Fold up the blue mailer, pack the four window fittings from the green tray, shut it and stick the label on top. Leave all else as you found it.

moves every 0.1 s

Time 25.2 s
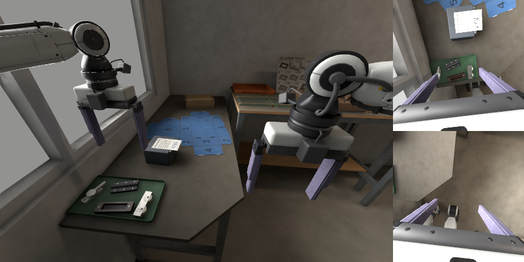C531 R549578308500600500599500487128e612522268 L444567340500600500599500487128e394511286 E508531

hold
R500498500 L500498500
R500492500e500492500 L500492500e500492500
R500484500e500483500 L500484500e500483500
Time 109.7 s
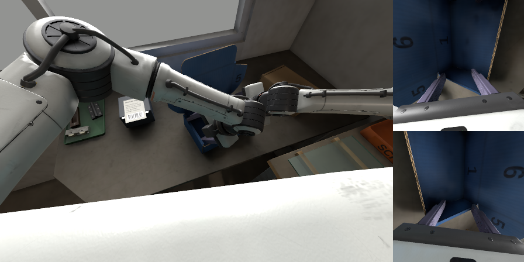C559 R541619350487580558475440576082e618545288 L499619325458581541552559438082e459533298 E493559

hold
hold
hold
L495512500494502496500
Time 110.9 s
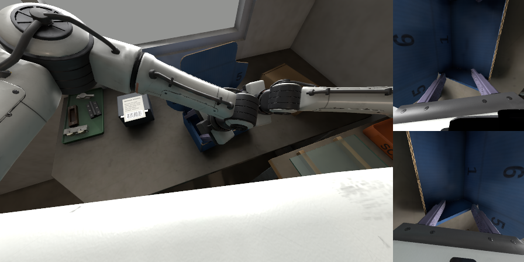C559 R540617350486580558476440576082e618544287 L497616325462583540552556435081e454530298 E493559

L497518497
L497520497
L498521496
L498521496
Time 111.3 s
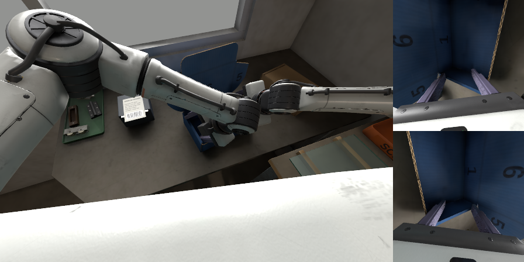C559 R540617350487580558476440576082e618544288 L497617326460581543550558436082e456531298 E493559

hold
hold
hold
R506517498 L499516497495501496500
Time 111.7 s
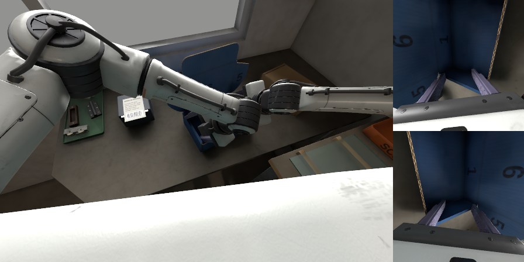C559 R540617350487580558476440576082e618544288 L497617326459581543550559436082e456531298 E493559

R506515498492500497500 L500509499495502494500
R504511498492500498500 L500496503496503491500
R503506498492499499500 L500482506497503488500e468481503
R501502497492499501500 L497467505496495482500
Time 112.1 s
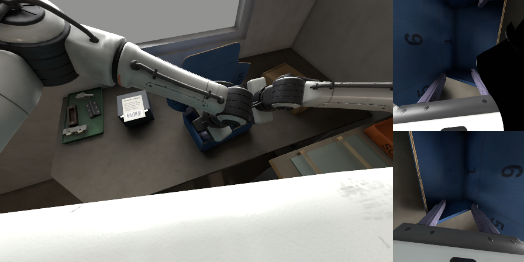C559 R540616349485583554476444579081e619543286 L497611326471586542555550434080e448526298 E493559

R499497497493499502500 L495462497493485478500
R497493498495499502500 L487469489496472482500
R496489500496500502500 L480478481500461488500
R499486501494502502500 L477486476501456491503e482493497
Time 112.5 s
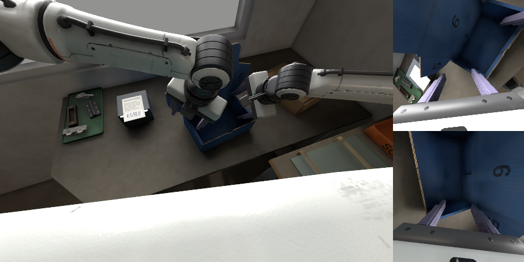C559 R539613348482586548478449583080e619540286 L490598320479594528590530468080e431521297 E493559

R500484501492504502500 L474491474502456492500
R500481501491505502500 L472492476502456492500
R502480501491506502500 L470493480501457492505
R504480500491505502500 L462495493501463494500
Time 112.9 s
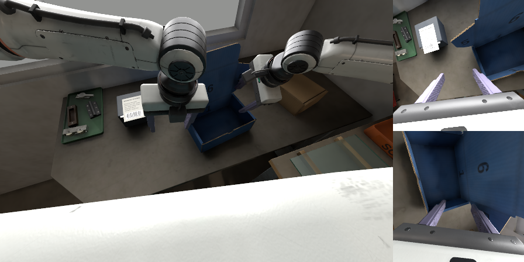C559 R540604349483591538486460591080e618536288 L477594310477596516594518530088e421520295 E493559

R506481500491504501496 L454496505501469495505
R510483499493500499500 L448496515501473495500
R514484498495496498493 L444496520501475495505e454500476
R517486497495494498500 L443496522501475496500e458500474
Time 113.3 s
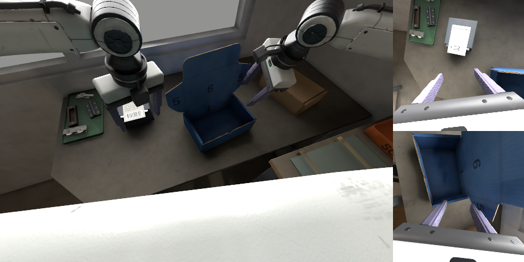C559 R545596348483595528484469594073e618533287 L454592317480598508574510566098e400521286 E493559

R517486498495494498497 L443495523501476496505e465502475
R517486498496494497500 L443496523501476496500e470504476
R518485498496494497500 L443496523501475496505e474504477
R518486497495494497500 L443496523501475496500e479505480
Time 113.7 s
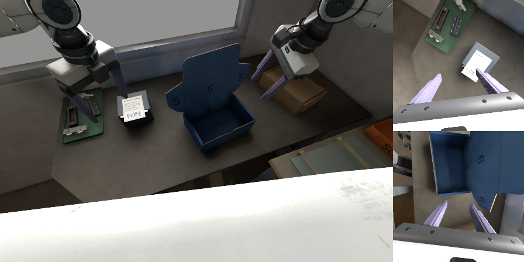C559 R553590347485597520474477594070e620530285 L428590327485599502545505589108e386523275 E493559

R517486497495494497495 L444496523502476496505e483503482
R517485497496494497500 L444496523502476496500e487502485
R518485497496494497497 L444495523501475496504e493503492
R518485498495494498500 L444496524501475496500e497502496
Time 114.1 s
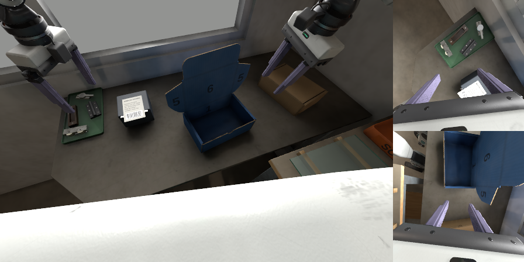C559 R561583346487598512464484592062e621528284 L403588337492600498508502600117e380524269 E493559

R518486498495494498497 L444496524502476496505e500501500
R517486498496494497500 L446495524502477497500
R516487497496494497500 L450496522502478497500
R512490498497496498500 L462497517501483498500
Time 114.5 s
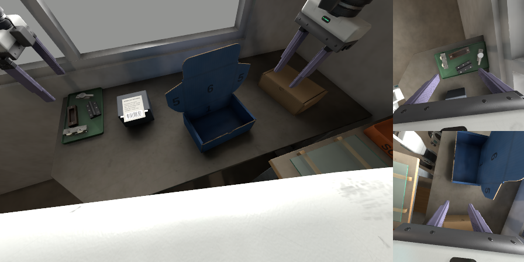C559 R568576344489599504456491589059e621526284 L380587346499600499474501596122e382525271 E493559

R507494499498498499500 L476498511501489499500
R504497500499499499500 L489499507501495500500
hold
hold
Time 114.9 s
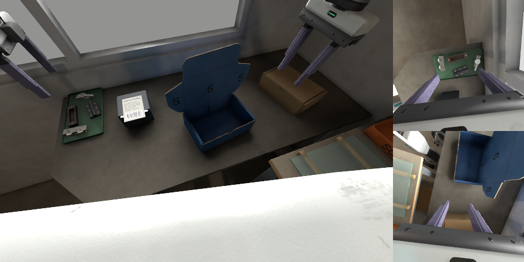C559 R569575344490599503454493589059e620525284 L376586349500600499467501594122e385525275 E493559

R500501500
hold
hold
R500500499 L500500499
L500499499
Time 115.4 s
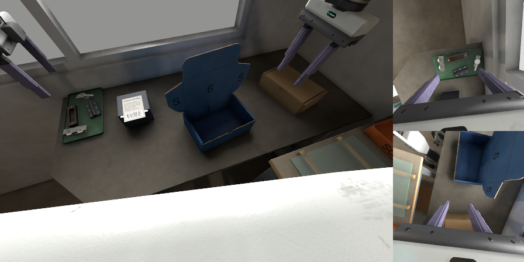C559 R569575344490599503455493589059e620525284 L376586348500600499467501594122e385525274 E493559

hold
hold
R500501500
hold
L499500499
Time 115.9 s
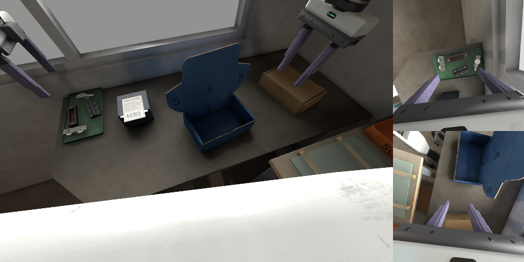C559 R569575344490599503455493589059e620525284 L376586348500600499467501594122e384525274 E493559

R501500499 B500500498
R502500499 L498500499500499500500 B500500496
R503500499 L498500498 B500500495
R503500499500501500500 L497500497 B500500494
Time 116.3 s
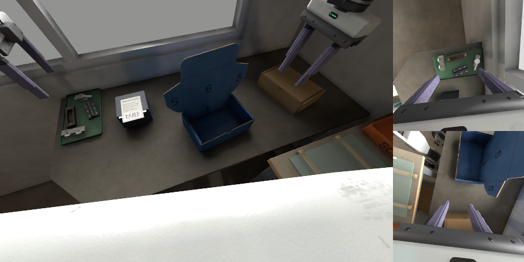C559 R570575344490599503455493589059e621525284 L375586348500600499466501594122e384525273 E493559

R502500498 L496500496500499500500 B500500492
R503500498 L494500494 B500500490
R504500498500501500500 L493500493500498500500 B500500488
R504500498 L492500492500498500500 B500500487
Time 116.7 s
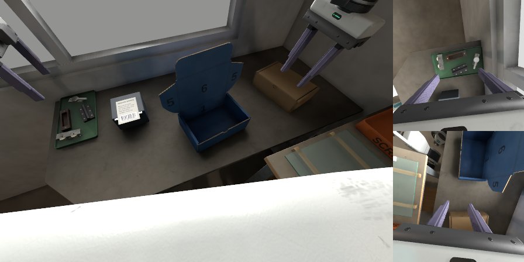C559 R572575343490599503456493590059e622525283 L372586345500600499464500593122e381525271 E493559

R503500498 L490500490500498500500 B500500485
R503500498 L488500488500497500500 B500500484
R503500498499501500500 L488500487500497500500 B500500483
R502500499 L487500486500497500500 B500500482
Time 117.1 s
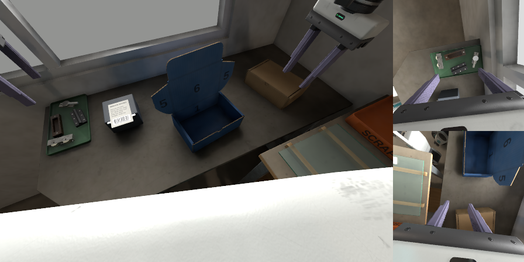C559 R573575342490600503457493590059e622526282 L367586340500600500460500592122e377525266 E493559

R502500499 L486500485500497500500 B500500481
R503500499 L485500483500497500500e490497485 B500500480
R503500499500501500500e501497498 L484500482500496500500 B500500478
R502500499 L484500481500496500500 B500500478
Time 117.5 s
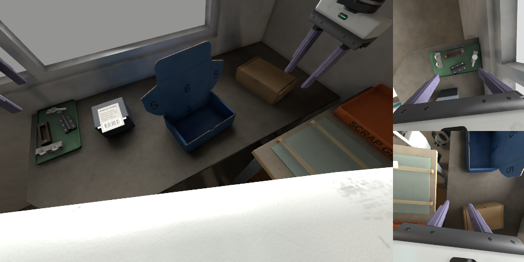C559 R574575342491600503458494590059e622525282 L360586332500600500455500590122e373525258 E493559

R501500499 L484500479500496500500 B500500477
L483500478500496500500 B500500477
R501500499 L483500478500496500500 B500500477
L483500477500495500500 B500500476
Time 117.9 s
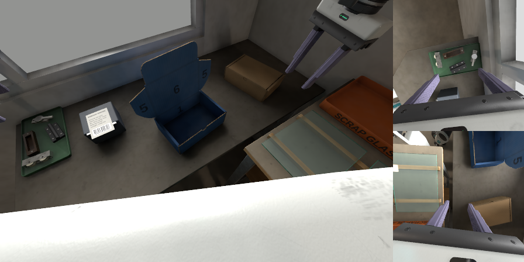C559 R574575341490600503458493590059e623525281 L353586322500600500450500587122e368526249 E493559

L484500476499495500500 B500500476
R501500500 L484500476499495500500 B500500476
L484500475500495500500 B500500476
L484500474500496500500 B500500476
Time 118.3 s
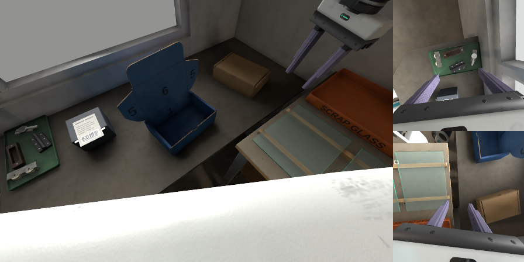C559 R575575341490599503458493590059e623525281 L346586311500600500443500582122e365527239 E493559

L484500474500496500500 B500500477
R499500500 L485500475500495500500 B500500477
L486500475500495500500 B500500478
R498500501 L487500475499496500500 B500500479
